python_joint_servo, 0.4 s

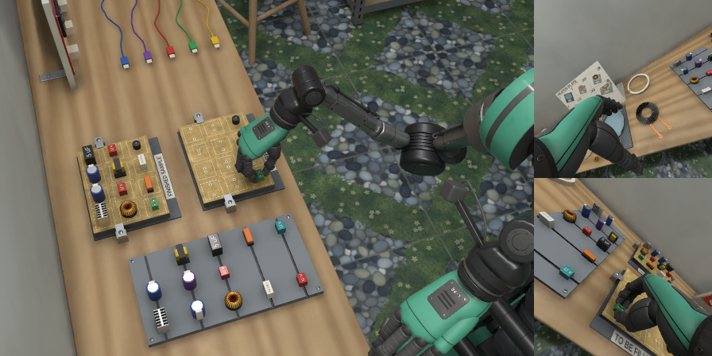R joints 18 27 36 115 35 -98 -12, 458 -479 41, -1 0 -100, 99 -11 -1, 8, tips 15 35 124, 23 59 125, 6 58 125, -10 43 56, -22 42 51. L joints 123 28 -78 107 77 -98 76, 491 10 277, 0 0 -100, -100 0 0, 96, tips 15 12 123, 21 -106 124, 4 -106 125, -13 -107 122, -28 -104 102. Torso joints 169. Base. Camera 832 210 1104, -29 -51 -81, -87 49 1
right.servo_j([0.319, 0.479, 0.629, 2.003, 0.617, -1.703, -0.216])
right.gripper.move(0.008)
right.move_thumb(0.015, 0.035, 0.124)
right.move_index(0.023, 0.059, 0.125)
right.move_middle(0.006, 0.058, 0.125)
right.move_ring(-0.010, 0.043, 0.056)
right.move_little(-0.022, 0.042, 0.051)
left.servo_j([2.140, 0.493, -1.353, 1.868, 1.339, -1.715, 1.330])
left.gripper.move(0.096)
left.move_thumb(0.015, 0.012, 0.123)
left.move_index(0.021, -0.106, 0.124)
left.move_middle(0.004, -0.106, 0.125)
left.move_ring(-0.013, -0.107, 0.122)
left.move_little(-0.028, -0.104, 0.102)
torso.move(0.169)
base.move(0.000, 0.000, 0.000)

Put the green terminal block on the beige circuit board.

right.servo_j([0.317, 0.478, 0.628, 2.001, 0.615, -1.699, -0.217])
right.gripper.move(0.007)
right.move_thumb(0.016, 0.035, 0.124)
right.move_little(-0.021, 0.041, 0.051)
